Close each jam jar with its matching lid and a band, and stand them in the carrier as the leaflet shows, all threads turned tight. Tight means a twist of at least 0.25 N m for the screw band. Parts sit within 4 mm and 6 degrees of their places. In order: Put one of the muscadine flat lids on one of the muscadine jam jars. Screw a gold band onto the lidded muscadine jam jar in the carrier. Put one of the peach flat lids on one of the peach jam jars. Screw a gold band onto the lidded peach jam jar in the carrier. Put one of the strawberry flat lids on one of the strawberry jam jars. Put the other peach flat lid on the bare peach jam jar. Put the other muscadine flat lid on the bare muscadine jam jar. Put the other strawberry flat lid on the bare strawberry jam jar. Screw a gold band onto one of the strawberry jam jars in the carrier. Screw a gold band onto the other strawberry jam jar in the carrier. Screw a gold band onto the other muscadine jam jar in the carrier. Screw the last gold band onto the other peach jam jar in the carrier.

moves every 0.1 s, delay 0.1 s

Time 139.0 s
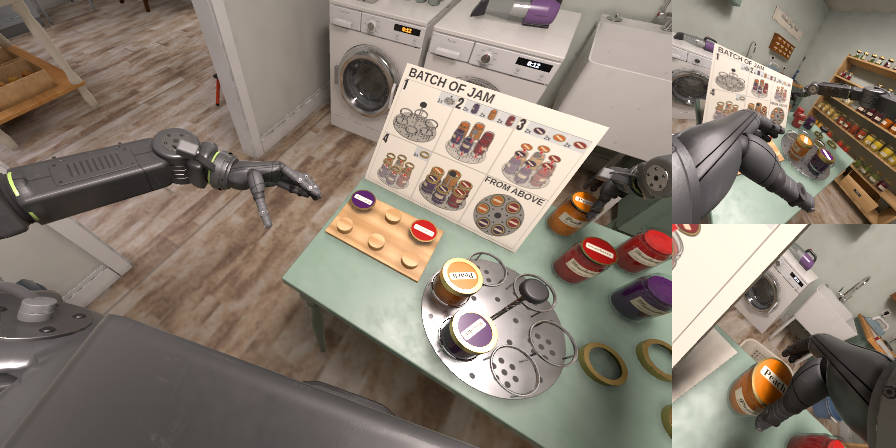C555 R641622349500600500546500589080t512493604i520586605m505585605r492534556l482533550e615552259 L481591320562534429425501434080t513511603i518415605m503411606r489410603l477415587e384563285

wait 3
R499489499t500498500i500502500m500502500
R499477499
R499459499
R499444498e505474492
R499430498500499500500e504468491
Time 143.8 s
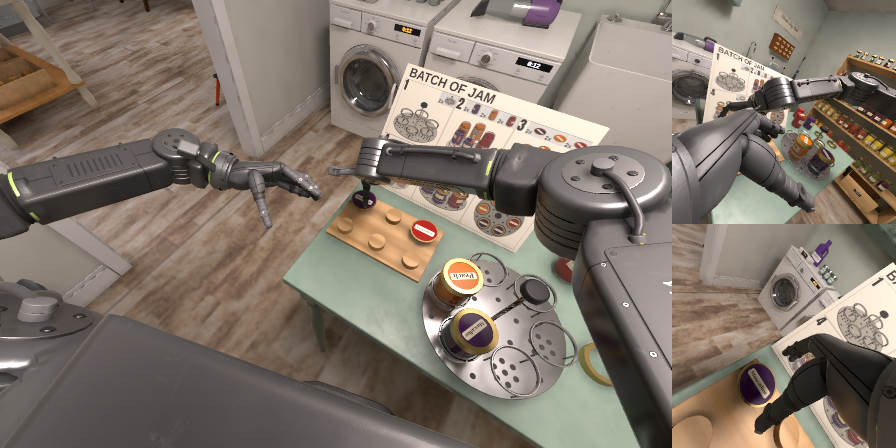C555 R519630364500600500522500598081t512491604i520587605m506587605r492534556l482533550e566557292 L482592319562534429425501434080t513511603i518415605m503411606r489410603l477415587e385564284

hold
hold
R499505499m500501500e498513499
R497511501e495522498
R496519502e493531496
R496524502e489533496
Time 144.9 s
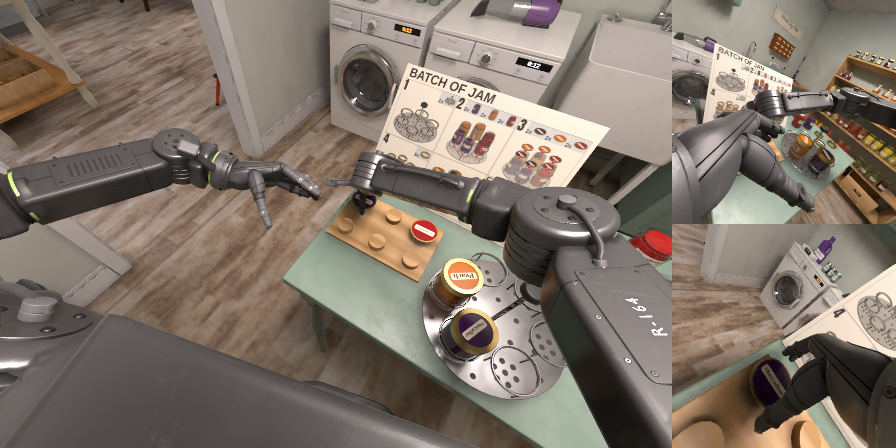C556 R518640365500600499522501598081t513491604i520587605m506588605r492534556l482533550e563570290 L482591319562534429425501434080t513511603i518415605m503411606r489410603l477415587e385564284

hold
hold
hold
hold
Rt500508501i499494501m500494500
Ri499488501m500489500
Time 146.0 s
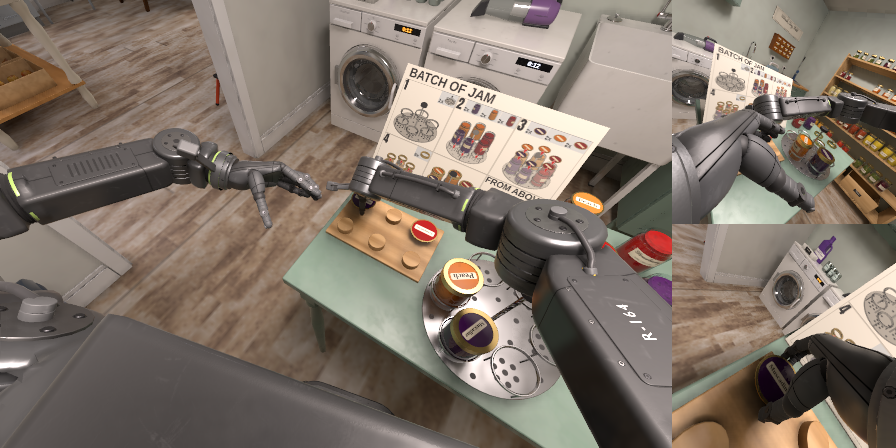C555 R518642365500600500522500598065t513500605i520577605m506577605r492534556l482533550e562573289 L482591319562534429425501434080t513511603i518415605m503411606r489410603l477415587e385564284

Rt500504500i500497500m500497500r500500498l500500498
Ri500496500m500497500r500500497
Ri500495500m500497500l500500498
R500498498t500503500r500500498l500500498
R500494498m500498500r500501499l500500499
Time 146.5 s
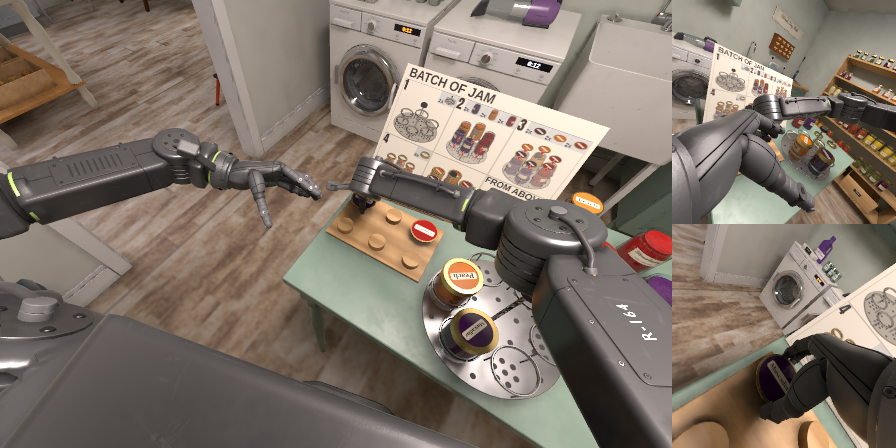C555 R518642365500600500522500598058t513503605i520574605m505573605r492534553l482533548e562573289 L482591319562534429425501434080t513511603i518415605m503411606r489410603l477415587e385564284

R503486497e507502498
R507475496t500501500l500500501e516497497
R519468490r500500501e532491495
R537464482e550484491
R555467474e566482483
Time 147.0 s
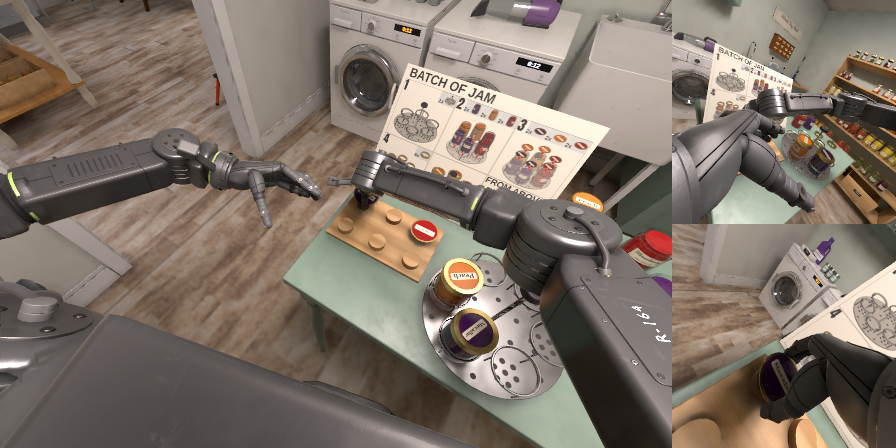C556 R519637364500600500522500598057t512503604i520573605m505571605r492535552l482533547e566573288 L482591319562534429425501434080t513511603i518415605m503411606r489410603l477415587e385564284

R568473468500500501500i500499500r500500501l500500501e574481475
R575479464
R578484462
R580487461t501501500
R580489461r500500501e562487449
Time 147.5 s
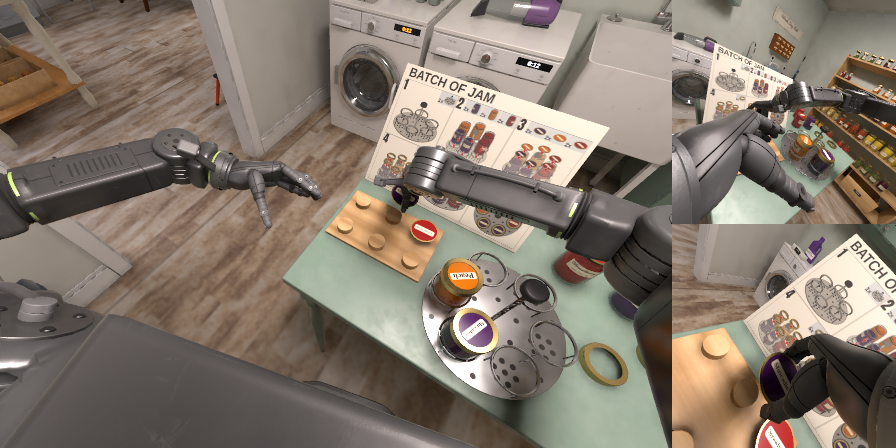C555 R543626354500600501522499598057t512503604i520573605m505571605r492534554l482533549e593566279 L482591319562534429425501434080t513511603i518415605m503411606r489410603l477415587e384564284

R581490461e557485445
R581490461t500501500e551483443
R581490461
R581490461
R580491460
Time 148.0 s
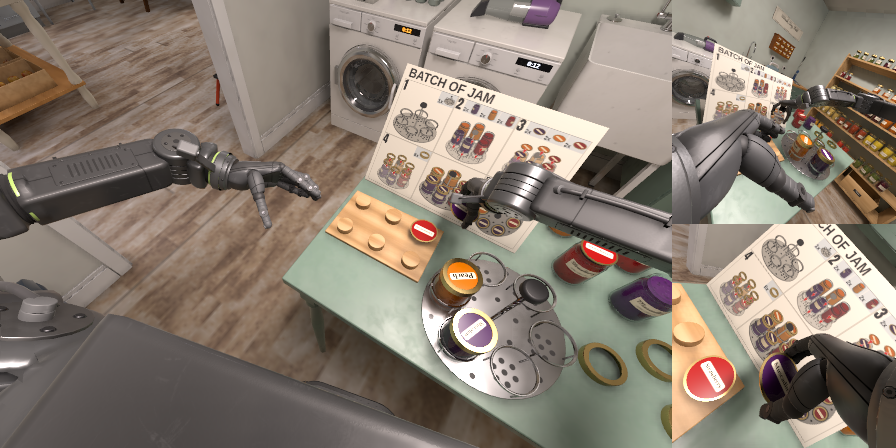C555 R573623340500600501522499598057t513503604i520573605m505571605r492534554l482533549e614561259 L481592320562534429425501434080t513511603i518415605m503411606r489410603l477415587e384564285

R580490461
R580490461e523485437
R579490461e517486442
R579490462e513485443
R579490462
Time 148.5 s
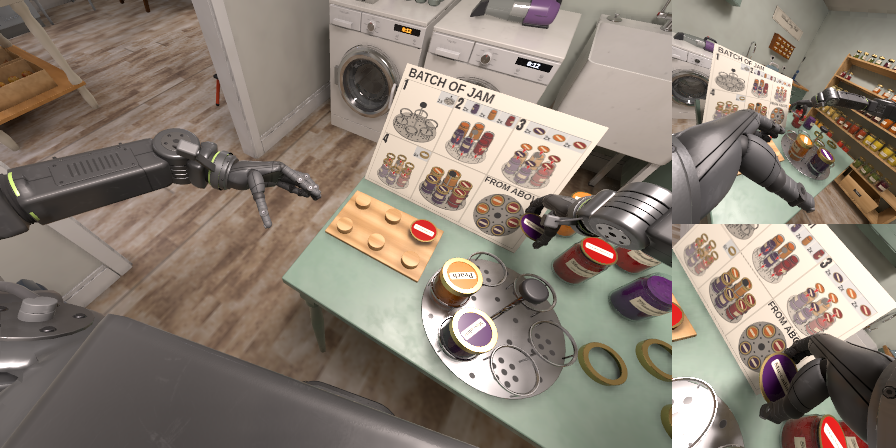C555 R603619326499600500522500598057t513503604i520573605m505571605r492534554l482533549e626556235 L481591320562534429425501434080t513511603i518415605m503411606r489410603l477415587e384564285

R579489462
R579490462
R578489463
R576490464
R570491466
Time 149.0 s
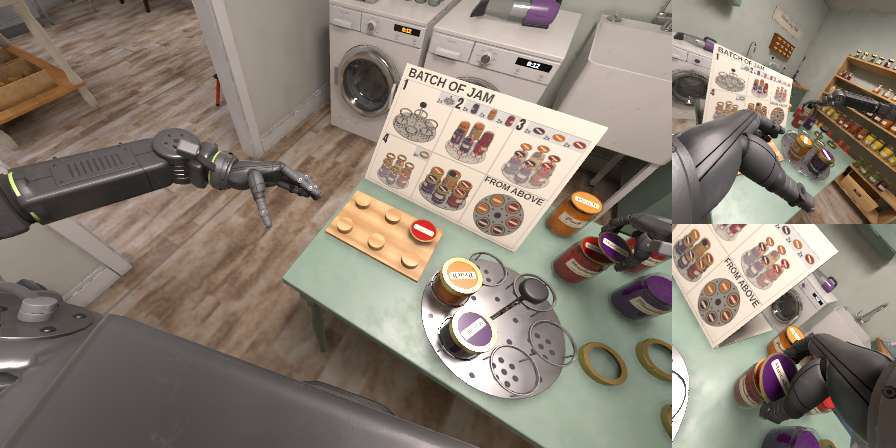C555 R633616312499600500522500598057t513503604i520573605m505571605r492534554l482533549e628553217 L481591320562534429425501434080t513511603i518415605m503411606r489410603l477415587e384564285

R562491470
R551493475
R539494480
R527496486
hold
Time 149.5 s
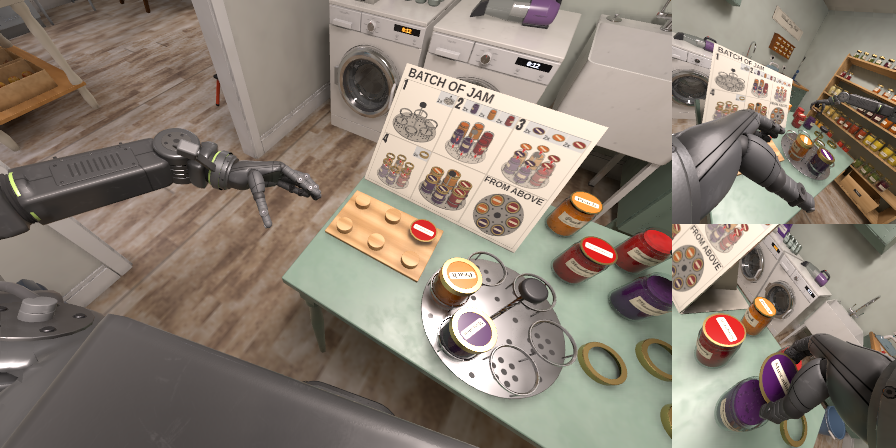C555 R656613302499600500522500598057t513503604i520573605m505571605r492534554l482533549e627552211 L481591320562534429425501434080t513511603i518415605m503411606r489410603l477415587e384564285

hold
hold
hold
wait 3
R499499499501499500500
hold
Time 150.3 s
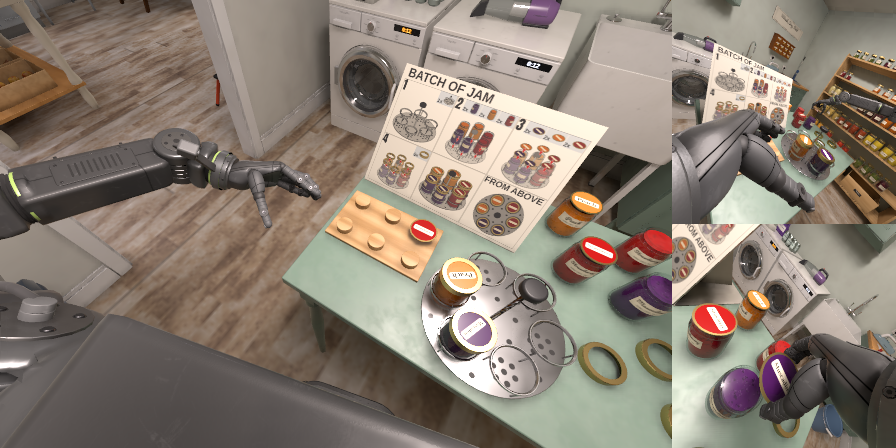C555 R660612300499600500522500598057t513503604i520573605m505571605r492534554l482533549e628552210 L481591320562534429425501434080t513511603i518415605m503411606r489410603l477415587e384564285

R496503498
R492507497
R487513495
R485516495500500499500
R486518495
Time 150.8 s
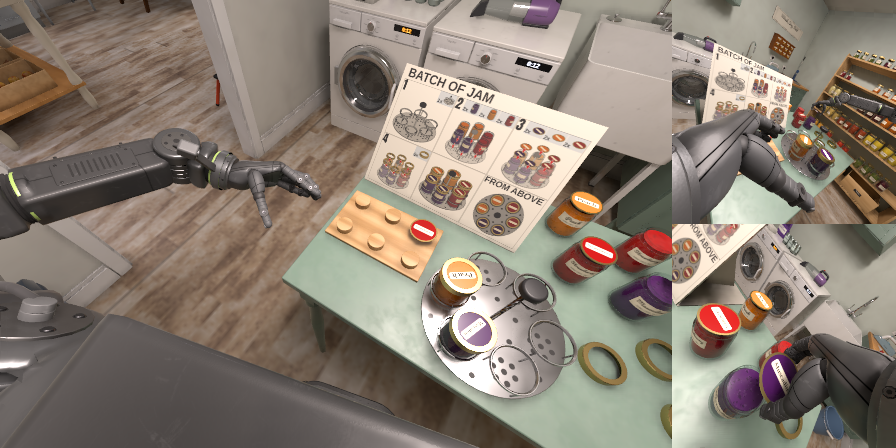C555 R658614299499600501521499598057t513503604i520573605m505571605r492534554l482533549e627553209 L481591320562534429425501434080t513511603i518415605m503411606r489410603l477415587e384564285

R488517496
R492515497
R495512498
R497507499
hold
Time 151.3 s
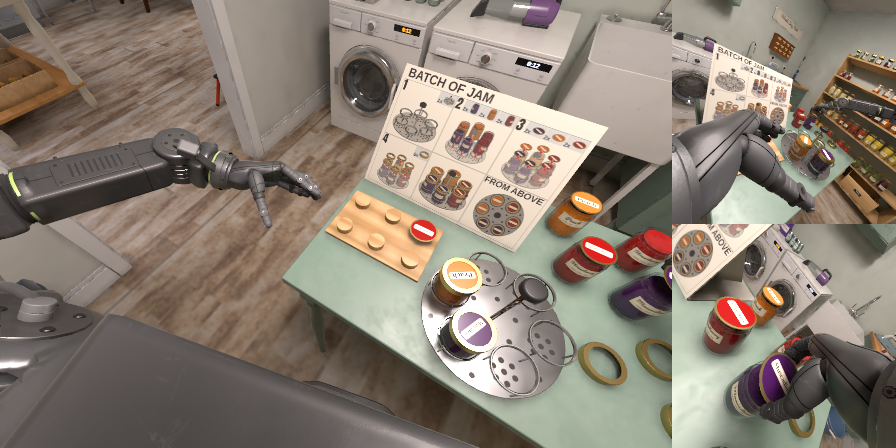C555 R655621298500600501521499598057t513503604i520573605m505571605r492534554l482533549e627553208 L481591320562534429425501434080t513511603i518415605m503411606r489410603l477415587e384564285

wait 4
R499499499
R498499499
hold
hold
hold
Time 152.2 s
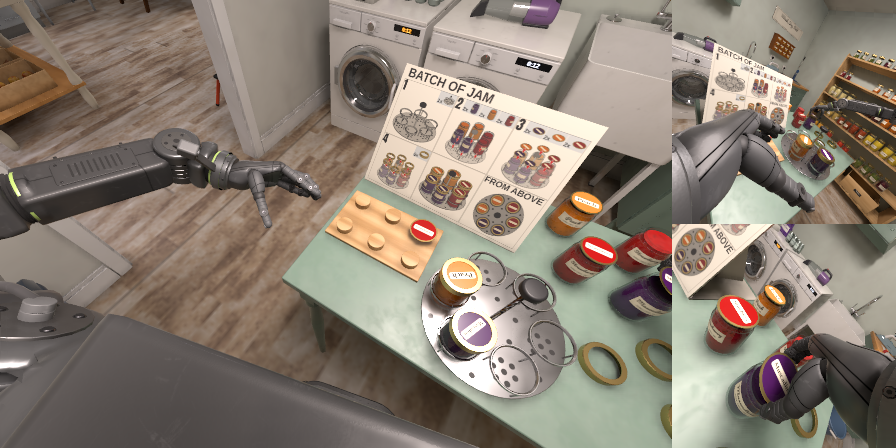C555 R654622298500600501521499598057t513503604i520573605m505571605r492534554l482533549e627554208 L481591320562534429425501434080t513511603i518415605m503411606r489410603l477415587e384564285

hold
Rt500501500i500499500
R499500499t500499500i500501500m500501500
Rt500498500i500502500m500502500
Rt500497500i500503500m500503500
Rt500497500i500503500m500503500
Rt500494500i500508500m500509500
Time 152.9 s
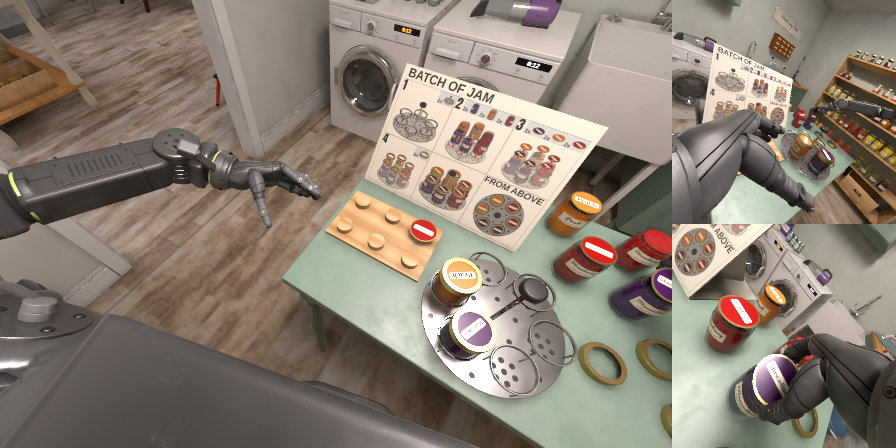C555 R654622298500600501521499598061t513500604i520575605m505573605r492534554l482533549e627554208 L481591320562534429425501434080t513511603i518415605m503411606r489410603l477415587e384564285

Rt500491500i500508501m500512500r500500501l500500501
Rt500494500
Ri500504500
hold
R499500500t500501500
hold
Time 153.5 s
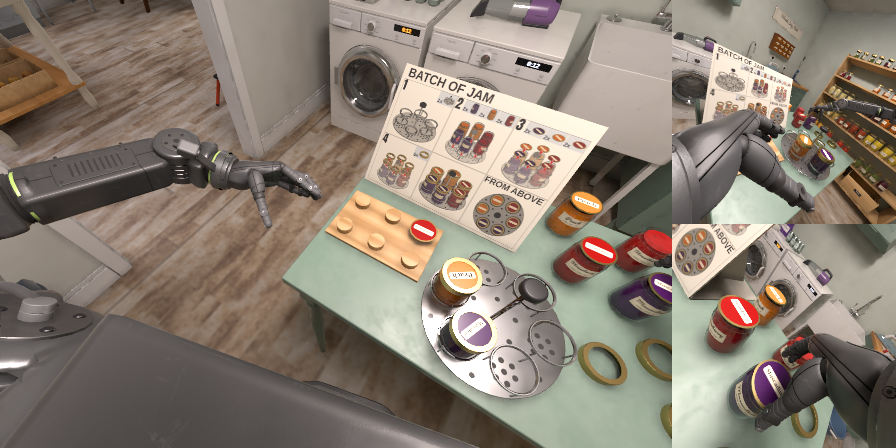C555 R654622298500600501521499598080t513493604i520585605m506586605r492534555l482533550e627554208 L481591320562534429425501434080t513511603i518415605m503411606r489410603l477415587e384564285

hold
R499500499
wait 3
R498490500t500498500i500502500m500502500
R493481502500501500500
R479474508500503500500
R463475514500505500500
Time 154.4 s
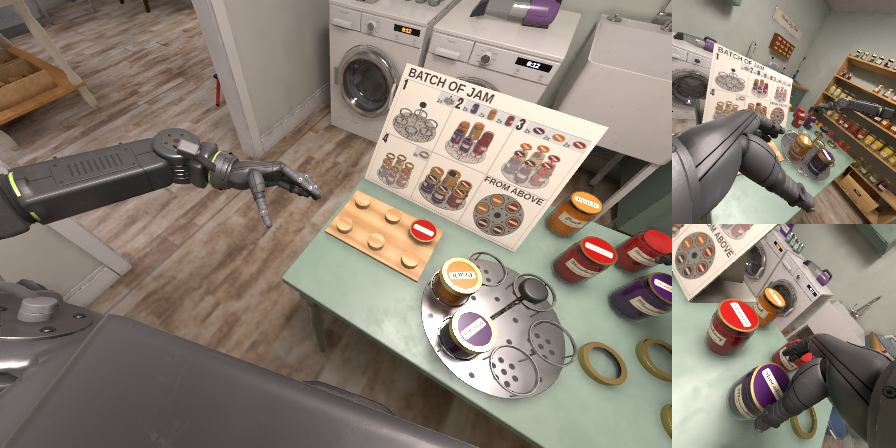C555 R653619299500600501522499598081t513492604i520587605m506587605r492534555l482533550e627553208 L481591320562534429425501434080t513511603i518415605m503411606r489410603l477415587e384564285

R446482521500507500500
R433490526500508500500e503499517
R426498530500509500500e502501527
R423503531500510500500e502502537
R422507532500510500500
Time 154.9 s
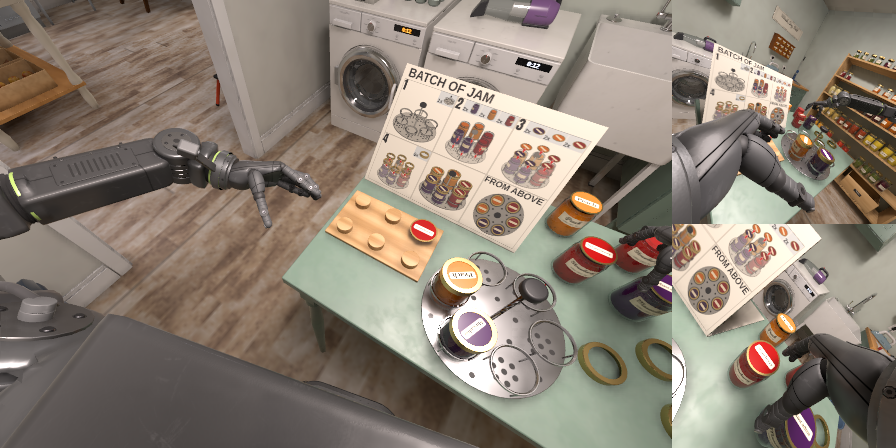C555 R632614307500600500531500595081t513491604i520587605m506587605r492534555l482533550e628552211 L481591320562534429424501434080t513511603i518415605m503411606r489410603l477415587e384564285

R422509531501510500500
R422509531501510500500
R421509531501510501500
R421509531501510501500e484513568
R421509531501510501500e477514572
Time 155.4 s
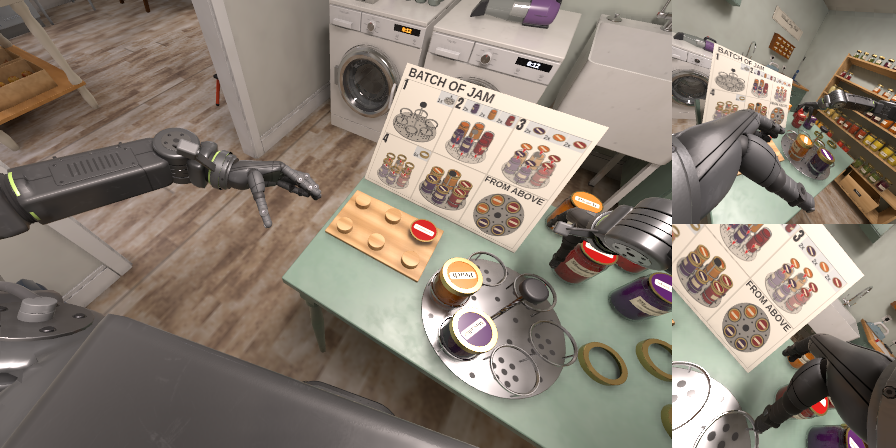C555 R599618321500600500544500590081t513491604i520587605m506587605r492534555l482533550e626557235 L481591320562534429425501434080t513511603i518415605m503411606r489410603l477415587e384564285

R421510531500509500500e470511575
R422511531500509500500e462502578
R424511530500509500500e454492579
R428512528500509500500e448484575
R436513524500508500500e446481566
